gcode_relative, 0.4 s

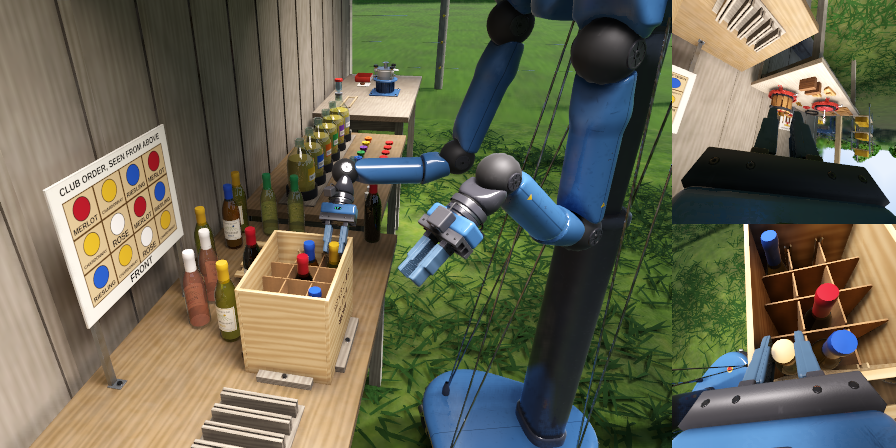R 548 -50 241, 21 68 -71, 96 -29 0, 30. L 444 391 453, 71 34 -62, -43 90 0, 20. Base. Camera 623 1078 922, -6 -88 -47, -100 8 -2

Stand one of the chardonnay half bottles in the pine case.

T1 G91 G1 X0.3 Y0.3 Z-4.0 A0.0 B0.0 C0.0 S44.8
